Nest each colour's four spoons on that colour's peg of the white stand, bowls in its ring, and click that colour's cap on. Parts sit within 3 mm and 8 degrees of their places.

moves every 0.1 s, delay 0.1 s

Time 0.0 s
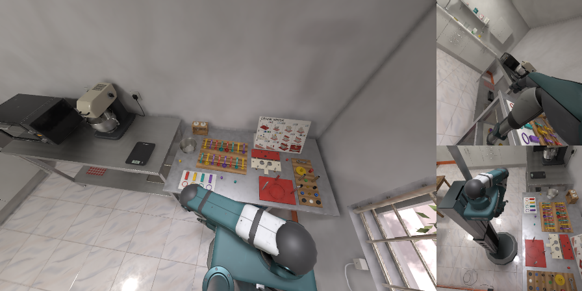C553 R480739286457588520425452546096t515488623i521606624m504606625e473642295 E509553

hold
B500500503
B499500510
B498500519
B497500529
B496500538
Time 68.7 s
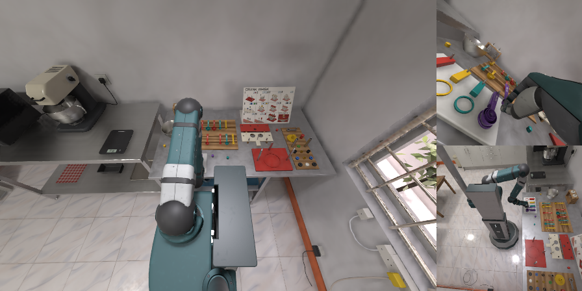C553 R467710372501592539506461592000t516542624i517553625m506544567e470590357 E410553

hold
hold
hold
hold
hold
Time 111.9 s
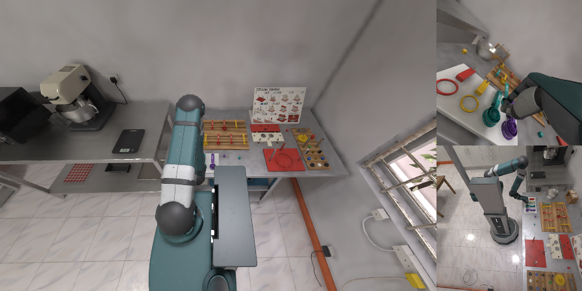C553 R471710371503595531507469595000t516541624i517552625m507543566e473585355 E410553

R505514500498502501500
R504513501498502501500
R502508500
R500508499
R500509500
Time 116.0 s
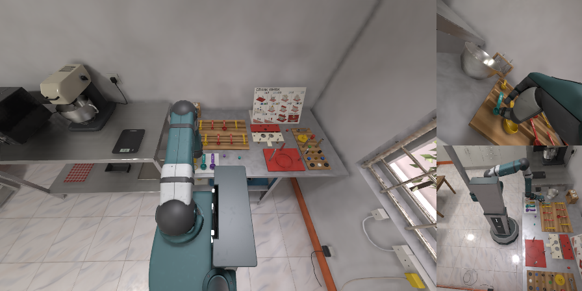C553 R460719422498591542501458591003t515533624i516560625m506543574e465596359 E410553

R500513500
R500508499
R500506499
R500505500
R500504500
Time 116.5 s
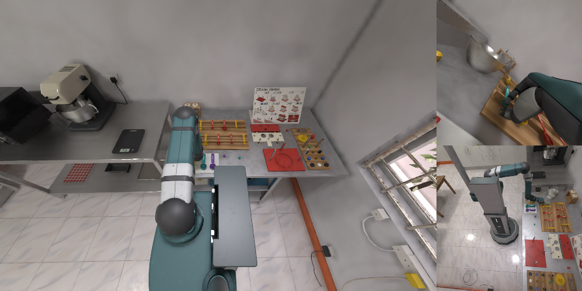C553 R460724421498591542501458591003t515533624i516560625m506543574e465601360 E410553

R500502500
hold
hold
R500499502t500503500i500496500
R500498504
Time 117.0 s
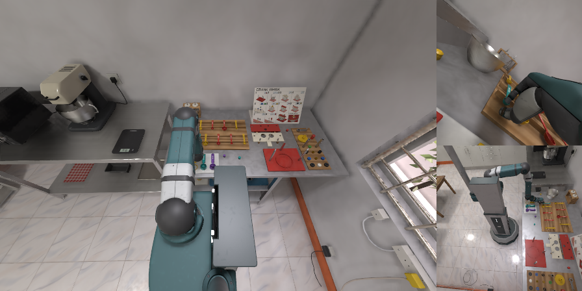C553 R460725422498591542501458591003t515534624i516560625m506543574e465602360 E410553

Ri500496500
Rt500503500i501495500
Rt500503500
Ri501495500
Rt499503501
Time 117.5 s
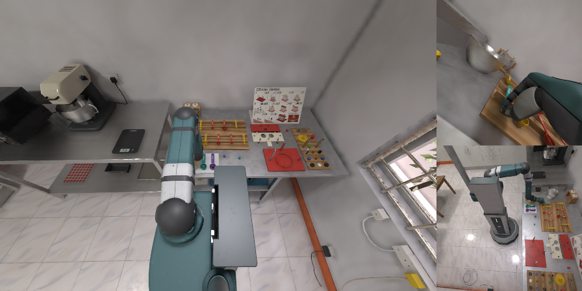C553 R460724422498591542501458591000t516538624i517553626m506543574e465602360 E410553

Rt499503500
Rt500502499i500496498
Rt501506497i501491497m500500498
Rt502511496i502487495m500500497
Rt502512495m500500497
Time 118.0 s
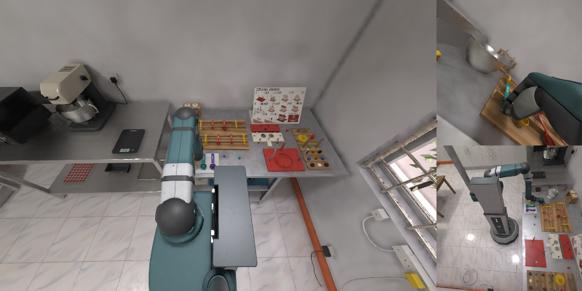C553 R460724422498591542501458591000t515539624i517551625m506543572e465602360 E410553

Rt501513495i502488495m500500497
Rm500500497
Rt502512496m500500497
Rm500500497
Rt503512496
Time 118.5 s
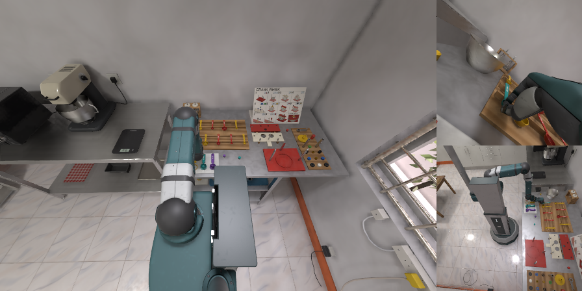C553 R460724422498591542501458591000t515540624i517550625m506544568e465602360 E410553

hold
hold
hold
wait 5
R500496500
R500490500
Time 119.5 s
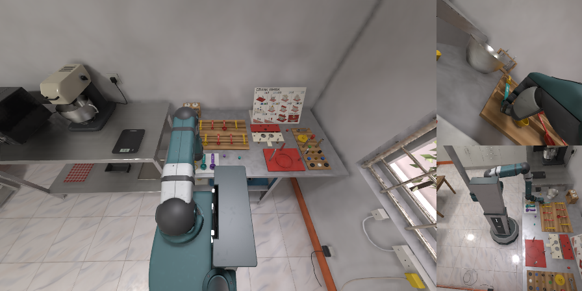C553 R460724422498591542501458591000t516539624i517550625m506543567e465601360 E410553

R501482499
R501476495
R504476482500501500500
R508480468499501499500
R510488459499501499500
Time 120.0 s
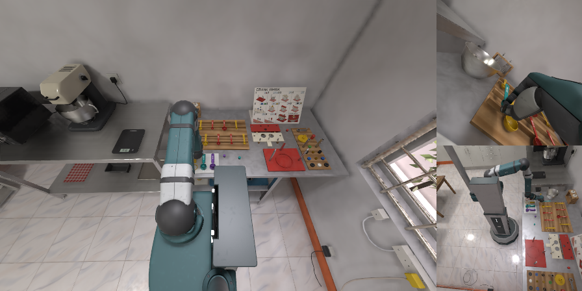C553 R461713417498591542501458591000t516540624i517550625m506543567e466589357 E410553

R511495454499501498500
R511499453499501498500
R511499454499502498500
R511499453499502498500
R511499453499502498500
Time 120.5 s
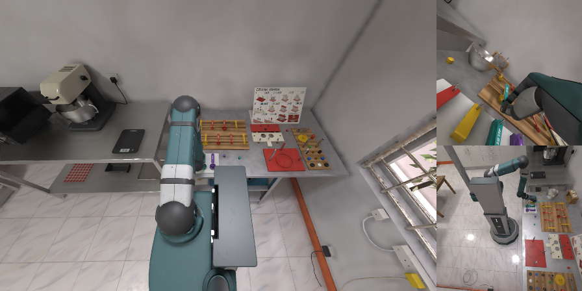C553 R467711392502591541502459591000t516540624i517550625m506543567e470587356 E410553

R511499453499502497500
R511500456499502497500
R507500473
hold
hold
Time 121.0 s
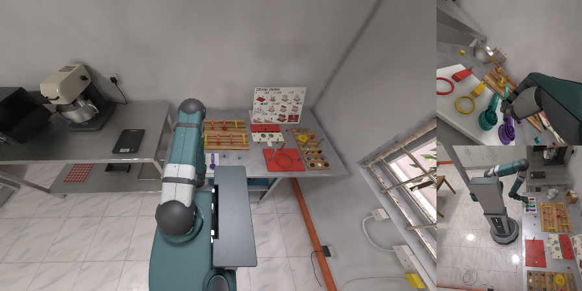C553 R472710372507592539504460592000t516540624i517550625m506543567e473590357 E410553

hold
hold
hold
R501507501494500499500
R502512502489499499500
R501510502
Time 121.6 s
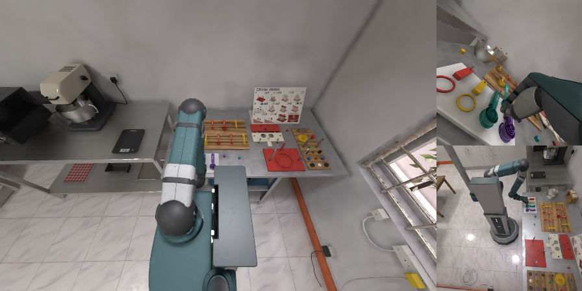C553 R472712372507594534503466594000t516540624i517550625m506543567e474588356 E410553

R500507501497500500500
R500507500
R500508500
R500508500
R500506500
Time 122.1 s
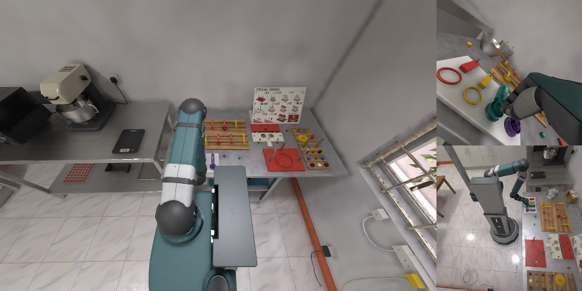C553 R472717372507595529503471596000t516540624i517550625m506543567e474591357 E410553

R500503500
hold
hold
Rt502509497i502491497
Rt501503499i501497499
Rt500498500i500501500
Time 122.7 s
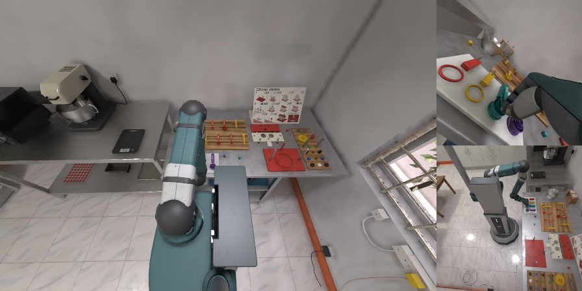C553 R472718372507595529503470596000t516540624i517551625m506543567e474592357 E410553

Rt500496500i499503500
Rt500495500i499505500
Rt500494500i499509499m500500503
Rt500497501i499507500m500500505
Rm500500505
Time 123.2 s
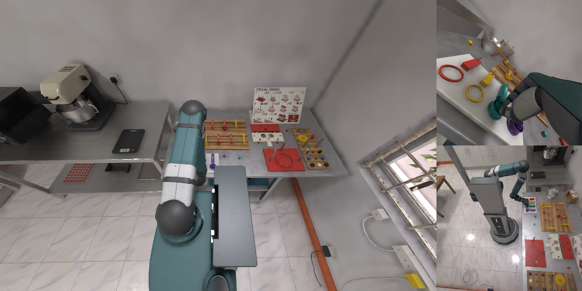C553 R472718372507595529503470596002t515533624i516557625m506543568e474592357 E410553

Rm500499503
Rt500501500m500500502
Rm500500502
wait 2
R500493500
R500486502
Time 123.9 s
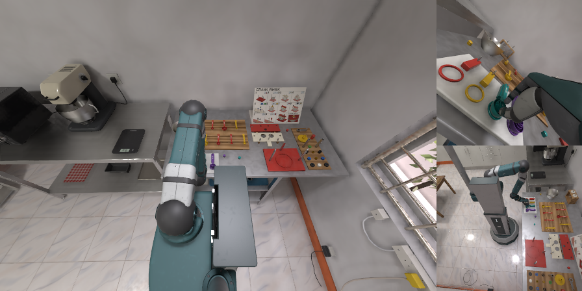C553 R472718372507595529503471596003t515533625i516560625m506543574e474591357 E410553

R500480512
R500479524
R500488535499500501500
R500498543
R500503547499500501500
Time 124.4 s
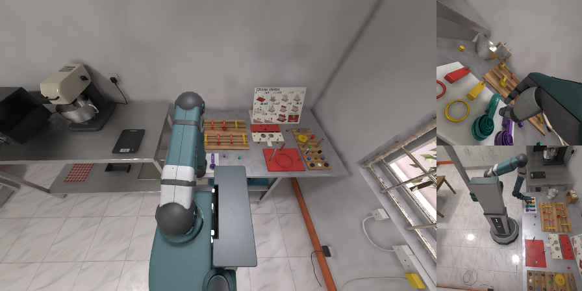C553 R472710385506596529503471596003t515533625i516560625m506543574e473580353 E410553

R500504548499500501500
R500503547499500501500
R500503546499500501500
R500504546499500501500
R500503543499500501500
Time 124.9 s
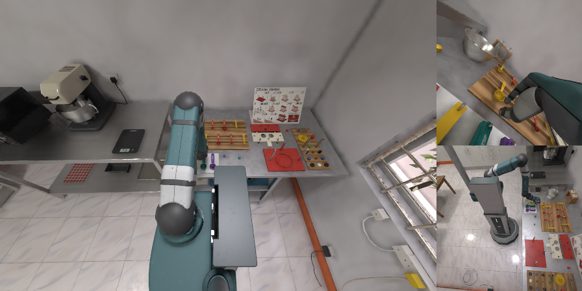C553 R473712410504596526503473596003t515533625i516560625m506543574e472583354 E410553

R500501527
R500500509500500500500
hold
hold
R501515499
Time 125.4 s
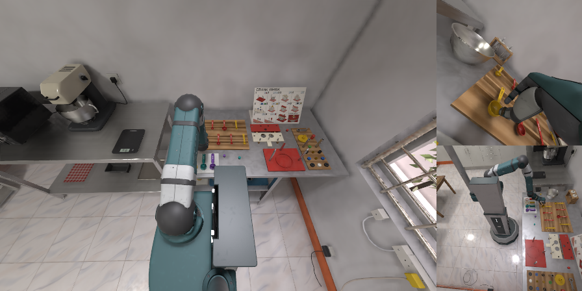C553 R473713420504597525503474597003t515533625i516560625m506543574e472584355 E410553

R501528499500501501500
R500524500
R500514500
R500509499
R500508499
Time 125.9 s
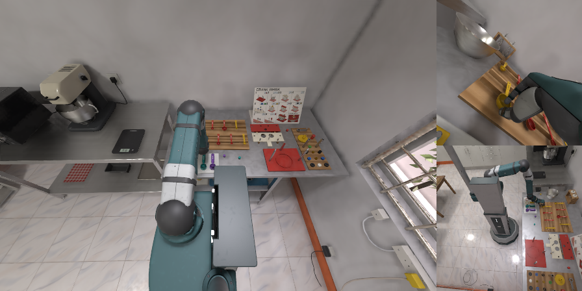C553 R473723420503597525505475597003t515533625i516560625m506543574e472594358 E410553

hold
hold
hold
hold
Rt500505500i501495500
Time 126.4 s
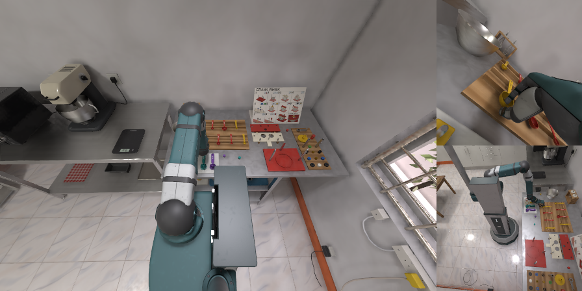C553 R473724420503597525505475597003t515533625i516560625m506543574e472595358 E410553

hold
Rt500505500
Rt500505500i500495500
Rt500505500i500495500
Rt500503500i500496500
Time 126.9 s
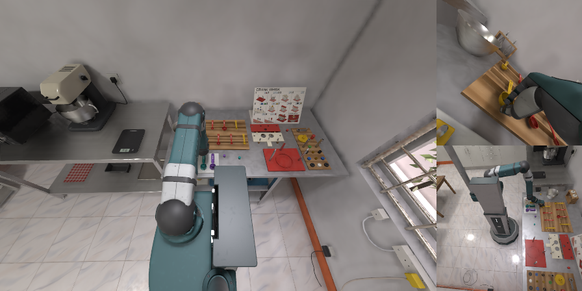C553 R473724420503597525505475597000t515540625i516554626m506543574e472595358 E410553

Rt500506498i501494498
Rt501511496i502490496m500500497
Rt501514494i502487494
Rt502513495
hold
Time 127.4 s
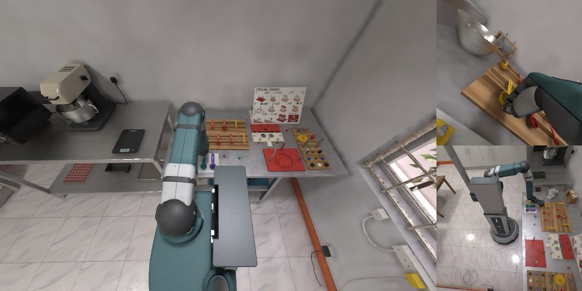C553 R473724420503597525505475597000t515542624i516552625m506543571e472595358 E410553

hold
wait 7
R500496500
R500491500
R500483499
R500476496
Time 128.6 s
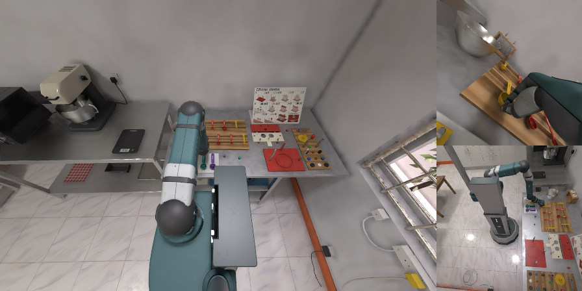C553 R473722420503597525505474597000t516542624i516552625m506543571e472591357 E410553

R501473484501500500500
R501477470501501500500
R502486459501501500500
R502496453501502500500
R502500452501502501500
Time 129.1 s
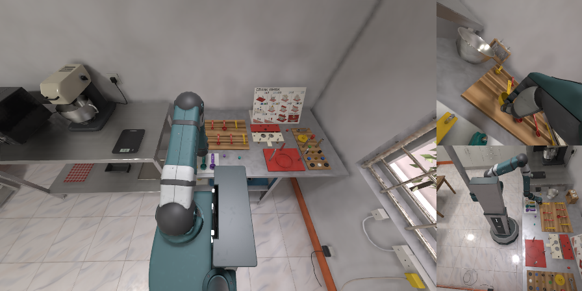C553 R474711405504596527506473596000t516542624i516552625m506543571e473580353 E410553

R502501452501502500500
R502501451501502500500
R502501451501502500500
R502501451501502500500
R502501454501502499500
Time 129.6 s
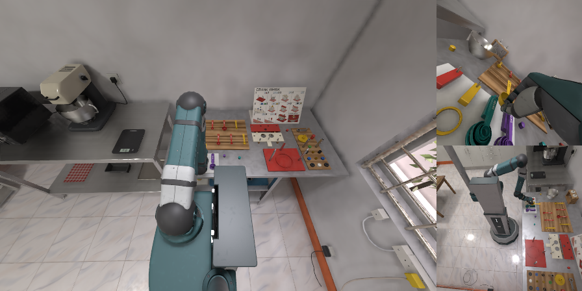C553 R474711379504595529509470595000t516542624i516552625m506543571e475583354 E410553

R501501471
hold
R500502499500500500500
hold
hold
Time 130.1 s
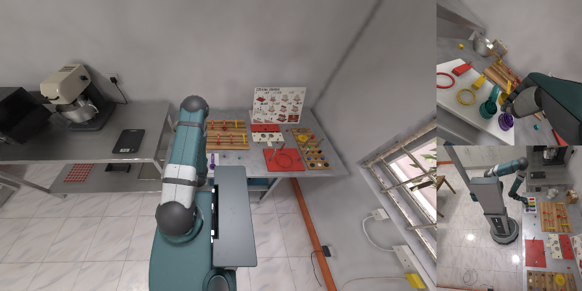C553 R475711369505595530510469595000t516542624i516552625m506543571e476586355 E410553

B501500500
B510500500
B524500500
B536500499
B539500499
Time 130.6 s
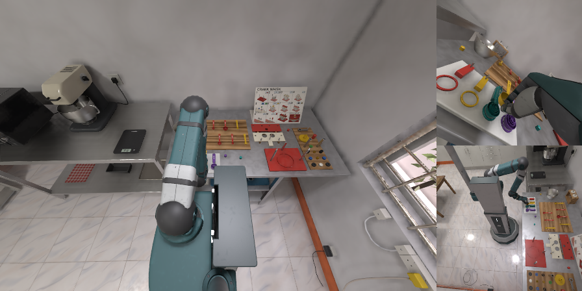C553 R474711369505595530510469595000t516542624i516552625m506543571e473586355 E410553

B531500500
B515500500
hold
hold
hold
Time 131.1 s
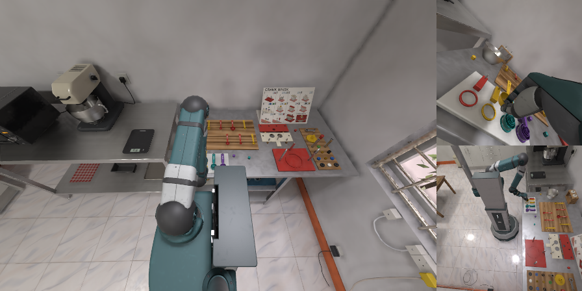C553 R474711369505595530510469595000t516542624i516552625m506543571e476586355 E410553

hold
hold
hold
hold
hold
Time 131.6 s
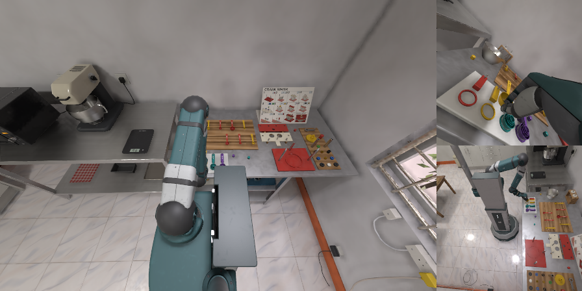C553 R475711369505595530510469595000t516542624i516552625m506543571e476586355 E410553

R497510500499497498500
R495519501499495496500
R496516501500496497500
R498510500
R499509500
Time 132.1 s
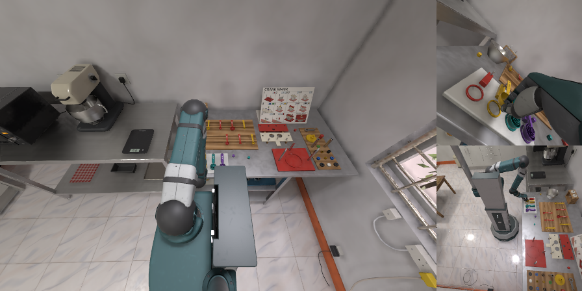C553 R473717369508595530504470595000t516542624i516552625m506543571e475593357 E410553

R500512499
R500513500
R500511500
R500506500
hold
